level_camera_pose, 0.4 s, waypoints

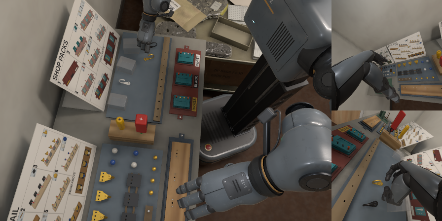R -27 1034 719, 0 100 0, -33 0 -94, 6, tips 17 31 107, 25 62 109, 6 44 74, -13 40 66. L 120 540 43, 0 100 0, 94 0 34, 96, tips 17 13 122, 29 -106 123, 6 -107 125, -18 -107 121. Base. Camera 1097, 5 93 36, 100 -6 0
R493758430500600500467500406006t500500500i500500500m500500500r500500500 L530635261500600500594500534096t500500500i500500500m500500500r500500500 B500500500

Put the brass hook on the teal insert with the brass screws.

R495766424501600500466500406006i500500499
